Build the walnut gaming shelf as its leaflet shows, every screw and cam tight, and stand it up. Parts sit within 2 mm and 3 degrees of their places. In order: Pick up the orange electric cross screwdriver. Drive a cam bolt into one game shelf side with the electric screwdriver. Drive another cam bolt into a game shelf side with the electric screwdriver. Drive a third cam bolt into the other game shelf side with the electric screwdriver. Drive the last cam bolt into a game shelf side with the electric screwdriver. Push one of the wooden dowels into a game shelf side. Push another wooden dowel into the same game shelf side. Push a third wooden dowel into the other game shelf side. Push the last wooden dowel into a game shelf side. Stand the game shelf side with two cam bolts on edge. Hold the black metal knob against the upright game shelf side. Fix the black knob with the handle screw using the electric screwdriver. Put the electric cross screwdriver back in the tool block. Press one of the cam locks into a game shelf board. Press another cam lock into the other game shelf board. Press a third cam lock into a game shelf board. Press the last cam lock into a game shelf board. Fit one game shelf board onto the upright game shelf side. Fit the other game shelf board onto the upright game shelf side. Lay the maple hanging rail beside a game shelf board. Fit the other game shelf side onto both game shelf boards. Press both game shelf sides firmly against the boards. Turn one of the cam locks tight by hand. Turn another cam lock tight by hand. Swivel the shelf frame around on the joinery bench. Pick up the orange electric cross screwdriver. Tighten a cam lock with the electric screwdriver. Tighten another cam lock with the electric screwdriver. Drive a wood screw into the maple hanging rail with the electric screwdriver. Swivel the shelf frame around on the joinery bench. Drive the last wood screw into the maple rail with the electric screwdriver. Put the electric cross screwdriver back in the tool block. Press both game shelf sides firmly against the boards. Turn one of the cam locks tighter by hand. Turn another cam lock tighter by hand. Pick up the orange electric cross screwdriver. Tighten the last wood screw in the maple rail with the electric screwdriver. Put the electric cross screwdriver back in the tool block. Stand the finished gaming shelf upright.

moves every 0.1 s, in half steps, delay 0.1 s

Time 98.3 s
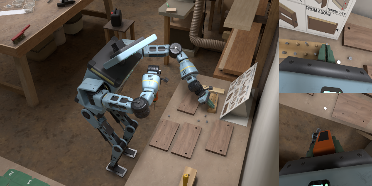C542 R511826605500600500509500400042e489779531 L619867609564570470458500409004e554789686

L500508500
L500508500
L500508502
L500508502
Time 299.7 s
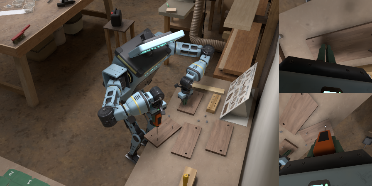C542 R513823545500600501418500443042e442783520 L568871626500600500582500557006e614796685

L500500500
hold
hold
hold
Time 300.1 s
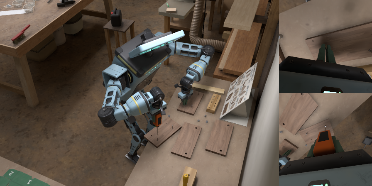C542 R513823545499600501418500443042e442783520 L568872626500600500582500557006e614796685

hold
L500498500500500500511
hold
hold
hold
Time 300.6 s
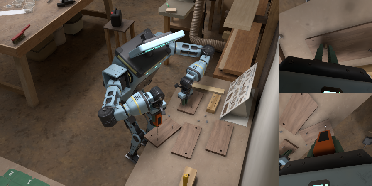C542 R513823545500600501418500443042e442783520 L568871626500600500582500557017e614796685

L500498500
L500488500
L500476502
L501472504
L499474504
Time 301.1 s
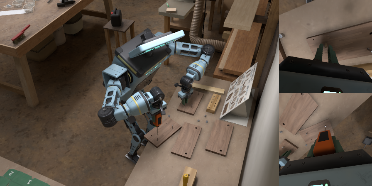C542 R513823545500600501418500443042e442783520 L568869626500600500582500557017e614795685

L500484502
hold
hold
L500500500500500500483
hold
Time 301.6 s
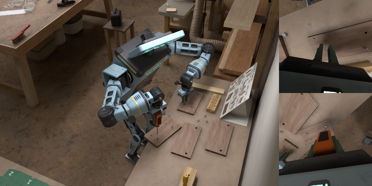C542 R513823545500600501418500443042e442783520 L568865626500600500582500557017e614793686

hold
hold
L500502500
L500508500
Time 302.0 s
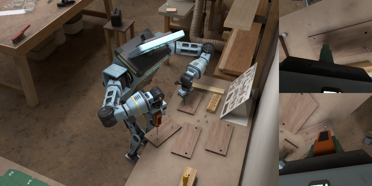C542 R513823545500600501418500443042e442783520 L568865626500600500582500557000e614793686

L500516500
L500518500
L500518500
L500518500
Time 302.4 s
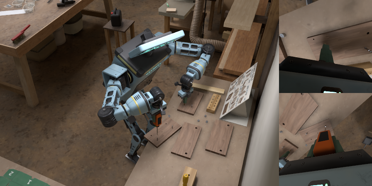C542 R513823545500600501418500443042e442783520 L568868626500600500582500557000e614795686

L500520500
L500526502
L500528502
L500528502
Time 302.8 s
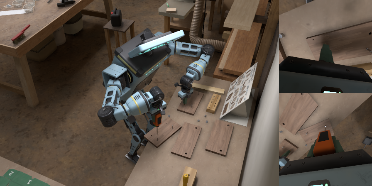C542 R513823545500600501418500443042e442783520 L568869626500600500582500557000e614796686

L500530502
hold
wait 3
L500522502
L500514502e500500498
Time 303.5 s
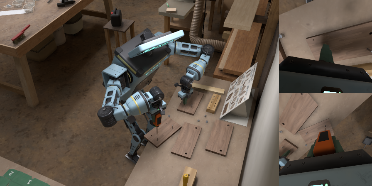C542 R513823545500600501418500443042e442783520 L568869626500600500582500557000e614796686

L500496502
L500476502
L500458502
L500454502
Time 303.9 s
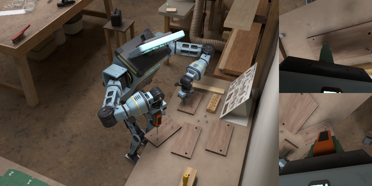C542 R513823545500600501418500443042e442783520 L568866626500600500582500557000e614793686

L500472500
hold
hold
L500500500
